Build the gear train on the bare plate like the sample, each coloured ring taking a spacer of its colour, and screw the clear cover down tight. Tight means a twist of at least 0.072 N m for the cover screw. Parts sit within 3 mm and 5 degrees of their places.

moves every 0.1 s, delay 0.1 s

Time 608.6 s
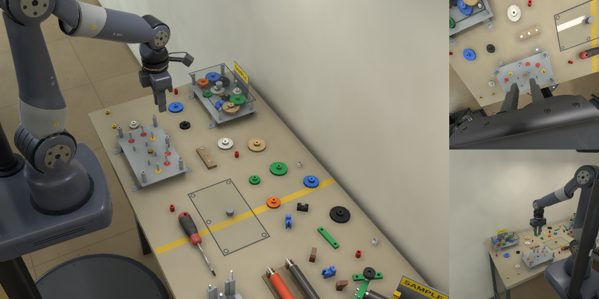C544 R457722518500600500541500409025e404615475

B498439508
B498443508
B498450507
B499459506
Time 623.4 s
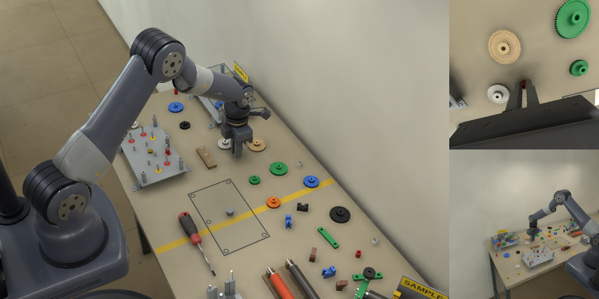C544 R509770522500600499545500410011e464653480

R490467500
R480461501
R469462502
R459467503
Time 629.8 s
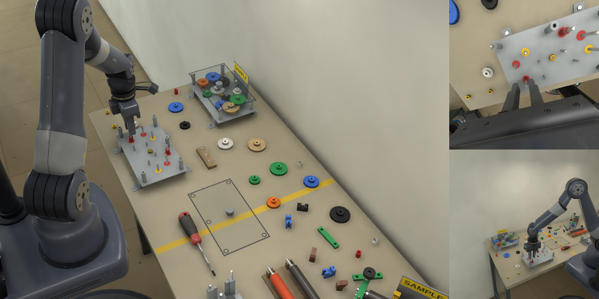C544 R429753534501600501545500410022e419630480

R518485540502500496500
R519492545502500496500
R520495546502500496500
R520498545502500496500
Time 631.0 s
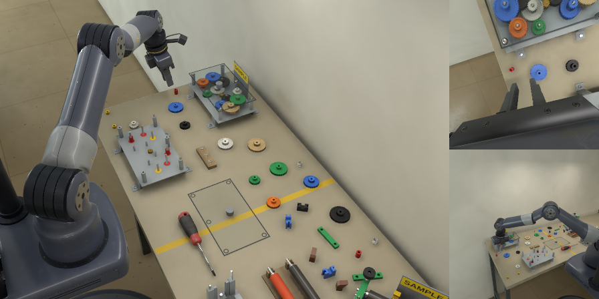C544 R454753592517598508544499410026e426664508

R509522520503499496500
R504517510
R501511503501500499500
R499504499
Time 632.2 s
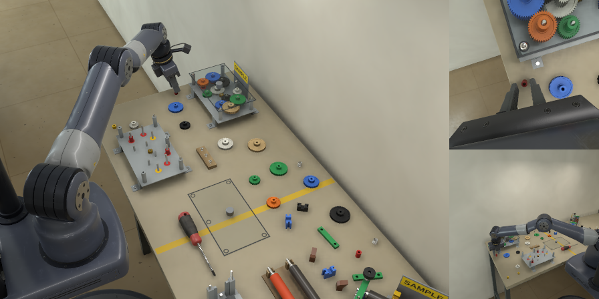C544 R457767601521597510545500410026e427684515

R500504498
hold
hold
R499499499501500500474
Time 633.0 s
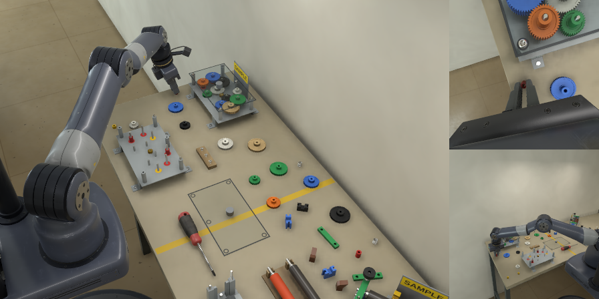C544 R457769601521597511544500410011e427685515

hold
R500489498
R500478497
R497467491
R494462483
R490460471
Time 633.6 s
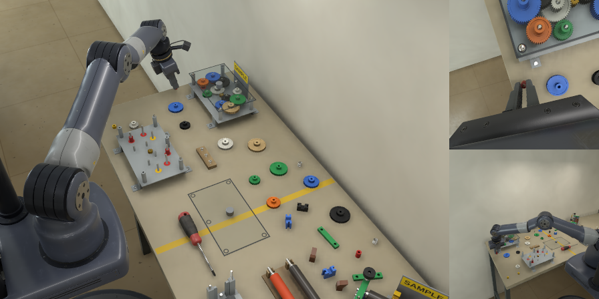C544 R457762599521597511544500410011e427678514

R488466461
R486472455
R485479452499500500500
R483484450
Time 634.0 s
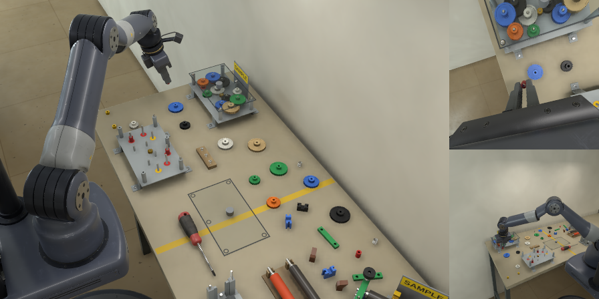C544 R452747584521597512545501411011e424653502

R483488449
R483493448
R484497448
R484502449
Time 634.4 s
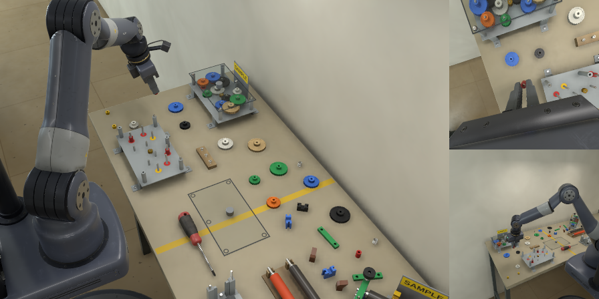C544 R444741562522597511545501411011e419636487

R484506451
R487513460
R491517471
R496517485
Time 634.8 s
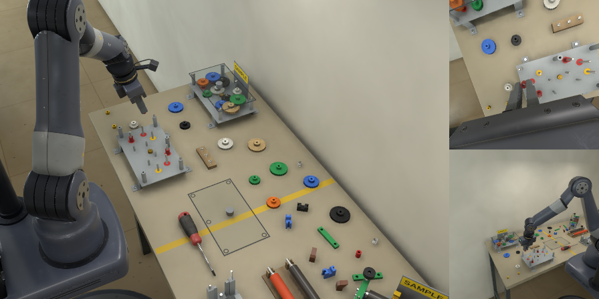C544 R438744542522597511545500411011e416627476

R499512495
R500506499
hold
hold
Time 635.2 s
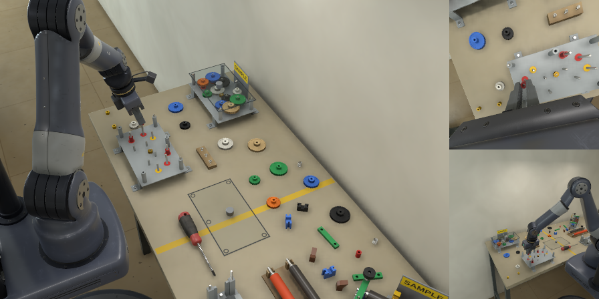C544 R437750538521597511545500411011e416628477

R501500499
R501501500
R500502500
R500503500
R500504499
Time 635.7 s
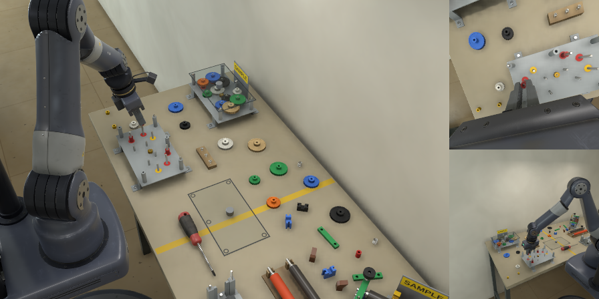C544 R437751538521597511545500410011e416629478

R500505499
R500505499
R501505499
R501505499
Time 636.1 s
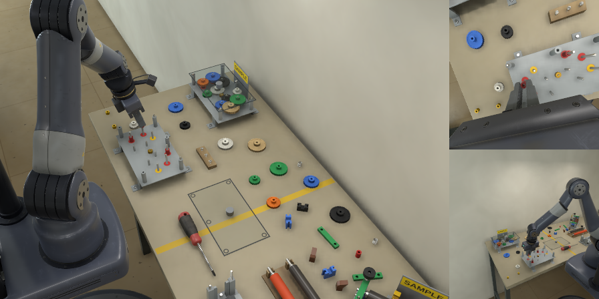C544 R437753538521597511545500410011e416630479

R501505499
R501505499
R501505499
R501505499
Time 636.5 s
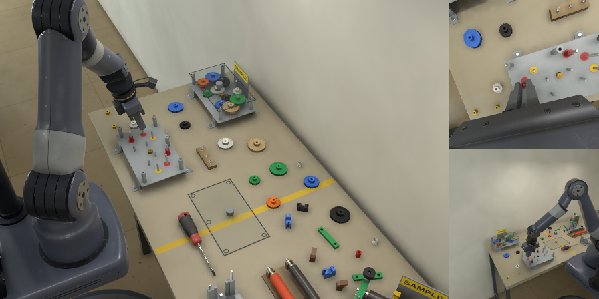C544 R437755538521597511545500410011e417631481

R501505499
R501505499
R501505499
R501505499
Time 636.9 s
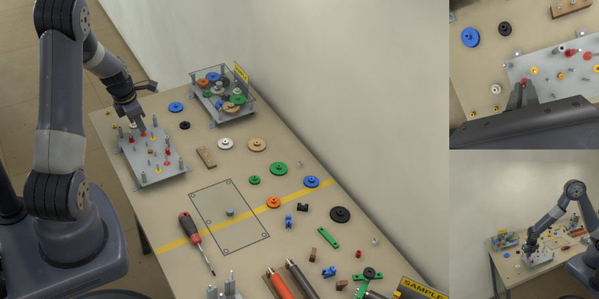C544 R437757538521597511545500411011e417632482

R501505499
R501505499
R501506499
R501505499
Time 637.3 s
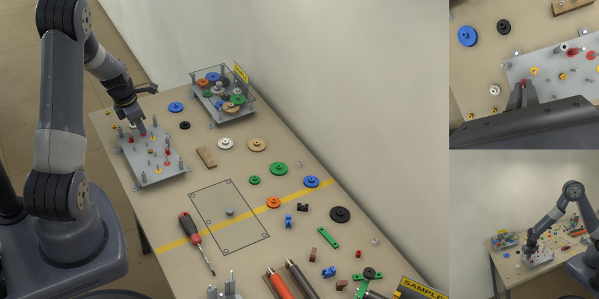C544 R437760538521597511545500410011e417633484

hold
R501501499
hold
hold
R501500499500500500510
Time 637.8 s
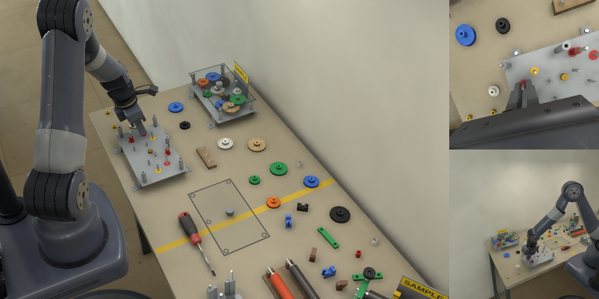C544 R437761538521597511545500410011e417634485

hold
hold
hold
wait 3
R500489499
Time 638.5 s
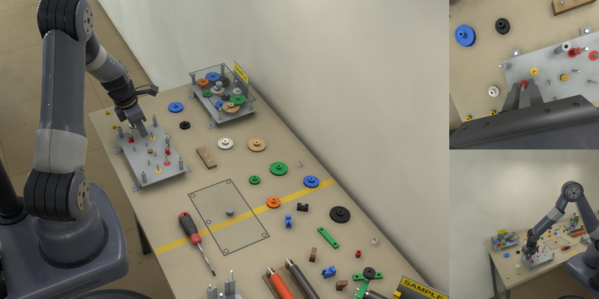C544 R437761538521597511545500410021e417634485

R502479498
R511473491
R522473483500500500505
R533478475499500501500
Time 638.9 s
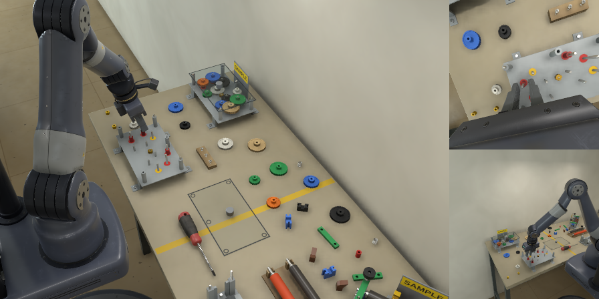C544 R439754537521597511545500411021e418630479

R540485470
R544490467
R544492467500500501500
R544493468
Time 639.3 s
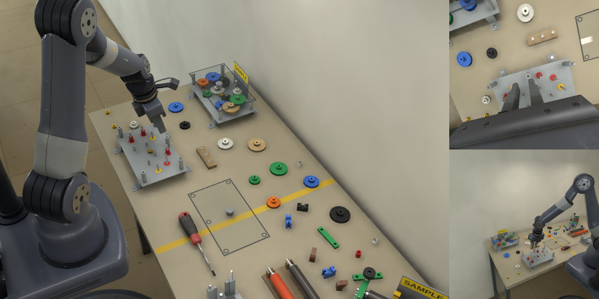C544 R455746525520597510545500411025e424624468

R544494467499500501500
R544495467
R545496467
R544497468499500500500
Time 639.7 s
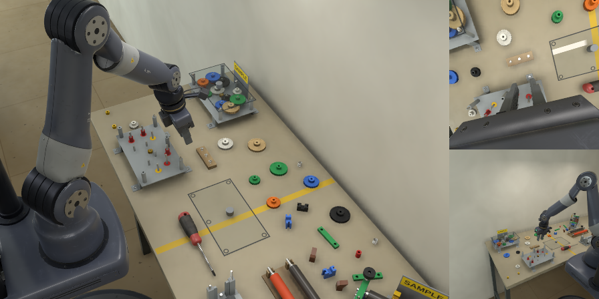C544 R475744511518598510545500411026e432622460

R545498468499500501500
R544499468
R545499467
R544499467499500501500
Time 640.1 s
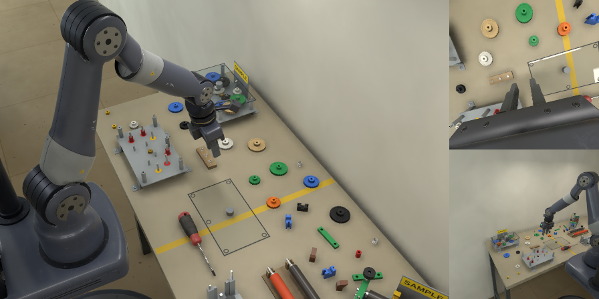C544 R495743496517598509545500411026e441623454

R544499467
R544500468
R544501468500500500500
R544502467
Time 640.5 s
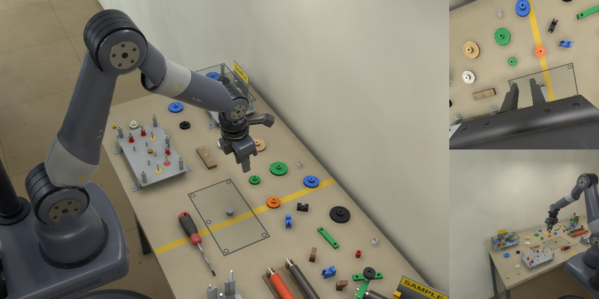C544 R515743482516598508545500411026e451626450

R545502467499501501500
R544502468
R545503468499500500500
R544504468
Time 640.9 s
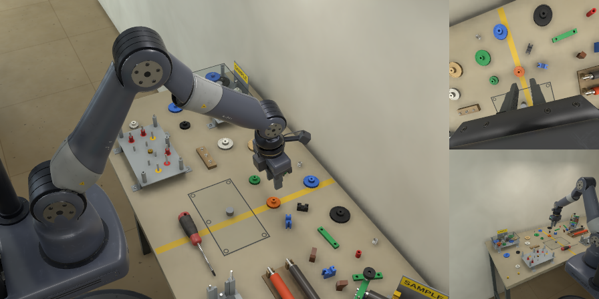C544 R535744468514599508544501410026e463633445

R544505467499500500500
R544506467500500501500
R544507468500500501500
R543509469
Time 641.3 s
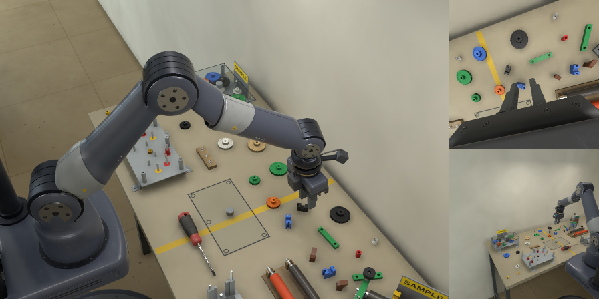C544 R555746453513599507545500411026e476643439

R543511469499500500500
R542514469
R540518470499500500500
R532521476
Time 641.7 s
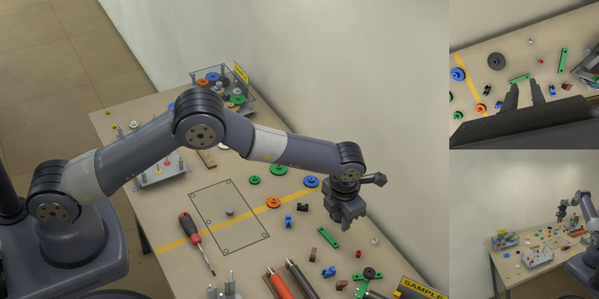C544 R574752440512599506545500411026e489660433

R521522484500500500500
R510517492
R503513498
R501505501
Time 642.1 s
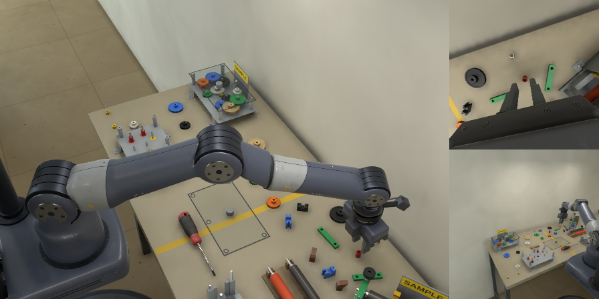C544 R584761432510599506545501411026e497678429

R500501501
hold
hold
hold
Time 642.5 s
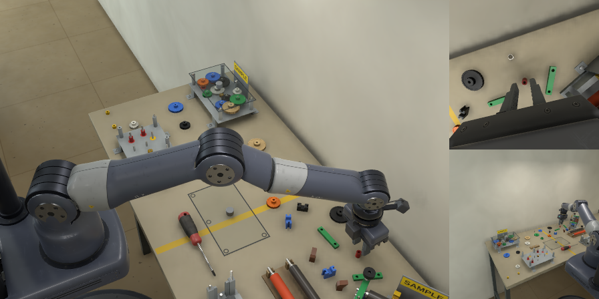C544 R584763432511599506545500411026e497679429

hold
R498498500
R498498501
hold
hold
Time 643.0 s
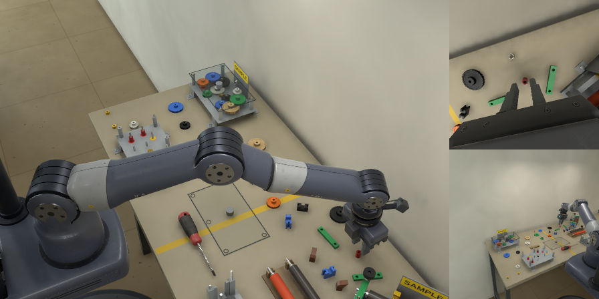C544 R584763432511599506545500411026e497678429

hold
R499506498
R498512498
R498514498
R499511499
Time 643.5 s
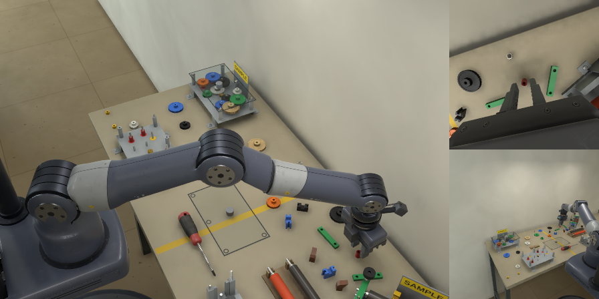C544 R584766432511599506545500411026e497680429

R499507500
R499504500
hold
hold
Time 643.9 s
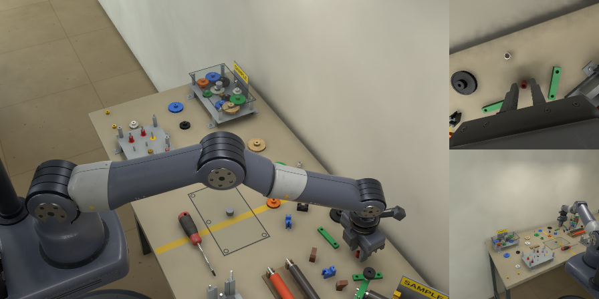C544 R584770432511599506545500411026e498682429

R499499500500500500474
hold
hold
hold
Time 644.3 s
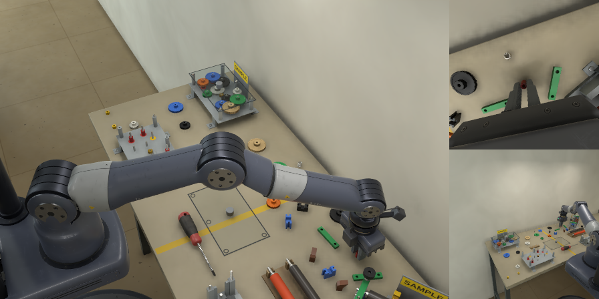C544 R584770432511599506545500411012e498682429

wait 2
R499490500
R498479501
R492468504
R484462509
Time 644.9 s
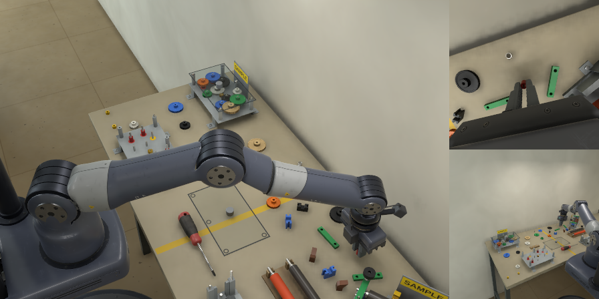C544 R584765432511599506545500411012e497679429

R473461515
R465466520
R460473523
R457479525
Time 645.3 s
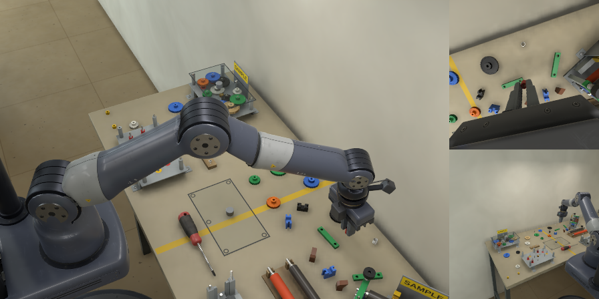C544 R573750438512599506545500411012e488659432

R456483525
R455485525
R454488526
R454490526
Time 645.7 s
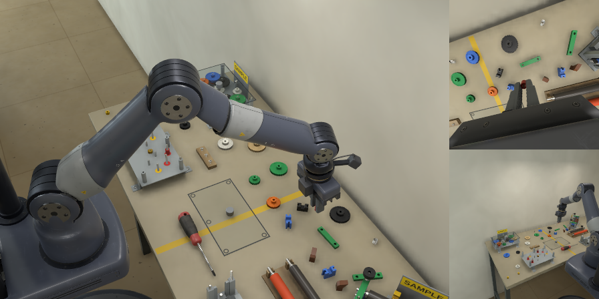C544 R555742449512599506545500411012e475642437

R455492526
R455493526
R453494526500500501500
R453496526
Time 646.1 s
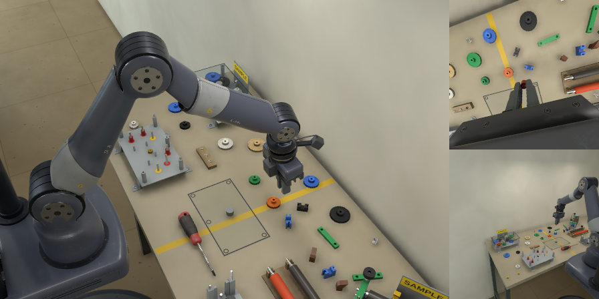C544 R535739461511599506545500411012e461631441

R454497526
R454498526
R454499526500500500500
R454500526
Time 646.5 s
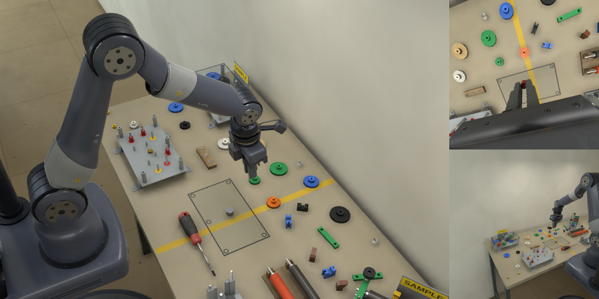C544 R514737473511599506545500411012e448624445

R455501527
R455502526
R455503526
R455504526
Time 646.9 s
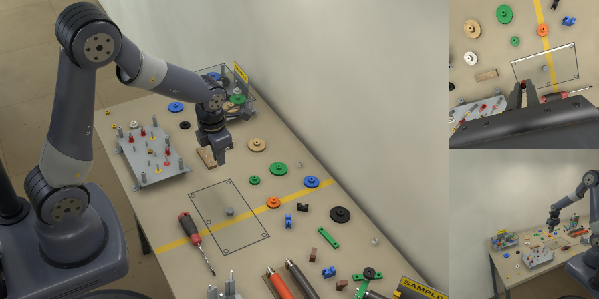C544 R494738485511599505545500411012e438620448

R455506526
R455507526500500500500
R456509525
R457511525
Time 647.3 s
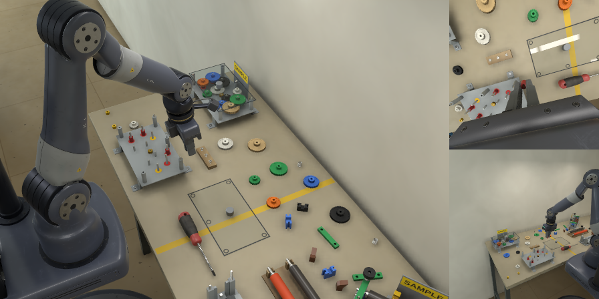C544 R474741497512599505545499410012e430619452

R464514521
R474516515
R487515507
R496511502
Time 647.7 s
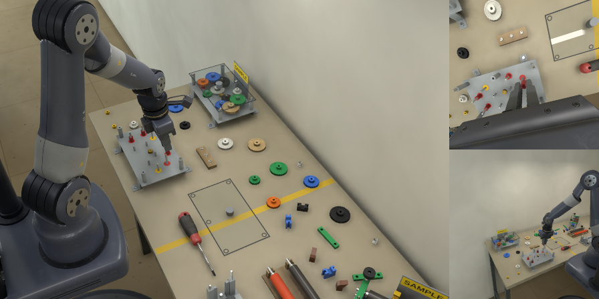C544 R458747506511599505545499410012e427621459

R500506499
hold
hold
hold
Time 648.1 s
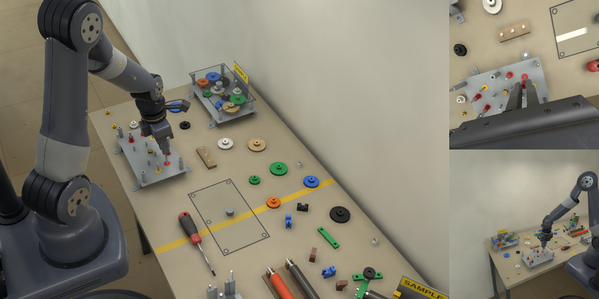C544 R457750507511599505545500410012e428622462

hold
hold
R501500499
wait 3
R500500499
R500501499
R500503499
R500504499
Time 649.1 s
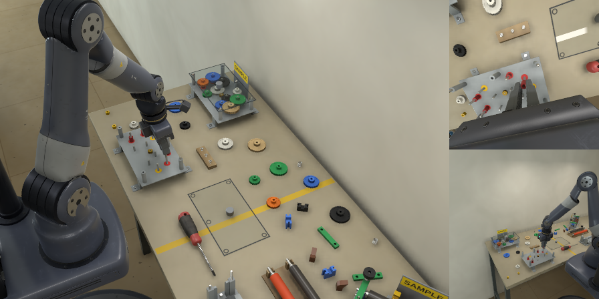C544 R458751507511599505545500410012e428622462

R500505499
R500505499
R500505499
R500505499
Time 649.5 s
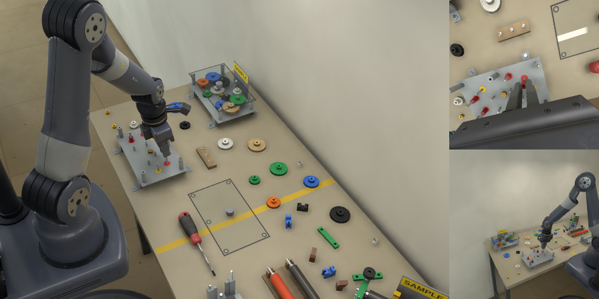C544 R458753507511599505545500410012e429623464

R500505499
R500505499
R500504499
R500504499
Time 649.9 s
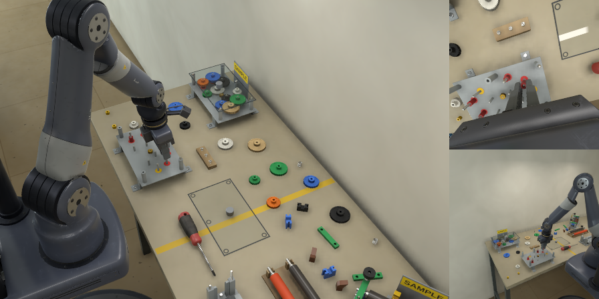C544 R458755507511599505545500410012e430624466

R500505499
R500505499
R500505499
R500505499
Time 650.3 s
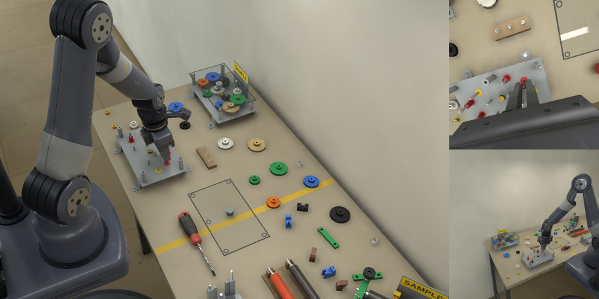C544 R457758507511599505545500410012e431625467

R500505499
R500505499
R500505499
R500504499
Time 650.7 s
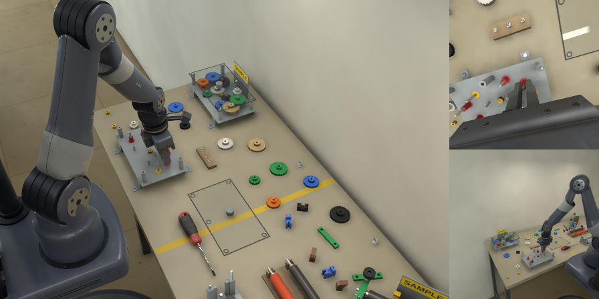C544 R457760507511599505545500411012e432627469

R500503499
hold
hold
R500500499500500500510
hold
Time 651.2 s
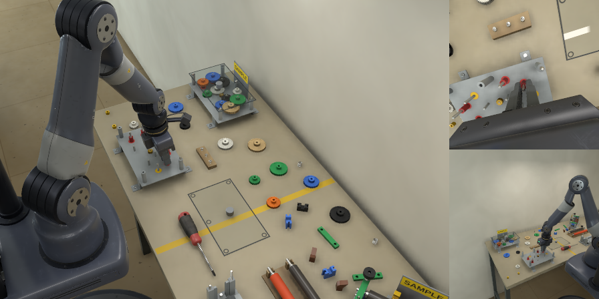C544 R458761507511599505545500410012e432627470

hold
R500499499
hold
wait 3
R500490499
